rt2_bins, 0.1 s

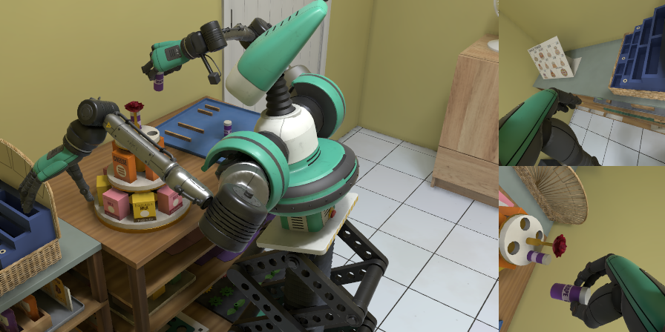R 464 -28 1163, 63 -47 -62, 59 81 -1, 21, tips 15 30 124, 24 65 125, 6 65 125, -10 43 56, -22 42 51. L 360 490 1088, -1 0 -100, -81 -59 1, 96, tips 15 12 123, 21 -106 124, 4 -106 125, -13 -107 122, -28 -104 102. Base. Camera -412 1175 1753, 38 -77 -52, -89 -45 2

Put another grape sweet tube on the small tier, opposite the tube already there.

0 126 146 134 128 125 139 239 128 128 128 128 128 128 128 128 128 128 128 128 128 128 128 128 128 128 128 128 128 0 128 128 128 128 128 128 128 128 128 128 128 128 128 128 128 128 128 128
